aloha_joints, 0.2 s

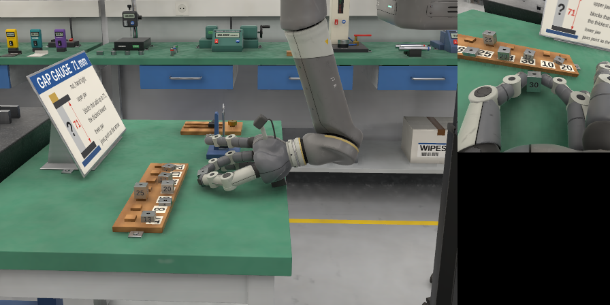R joints -38 89 2 113 77 -112 131, 539 166 878, 96 -6 -27, -2 -99 15, 19, tips 0 -22 176, 30 108 170, 0 20 178, -30 99 175. Torso joints 977. Base. Camera 441 1365 1298, 5 -95 -30, -100 -5 -1
[-0.669, 1.547, 0.027, 1.971, 1.345, -1.950, 2.282, 0.12, 0.000, -0.022, 0.176, 0.030, 0.108, 0.170, 0.000, 0.020, 0.178, -0.030, 0.099, 0.175, 0.977, 0.000, 0.000, 0.000]

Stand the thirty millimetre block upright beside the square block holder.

[-0.673, 1.552, 0.028, 1.970, 1.350, -1.952, 2.286, 0.03, 0.000, -0.012, 0.173, 0.030, 0.108, 0.170, 0.000, 0.005, 0.173, -0.030, 0.099, 0.175, 0.977, 0.000, 0.000, 0.000]
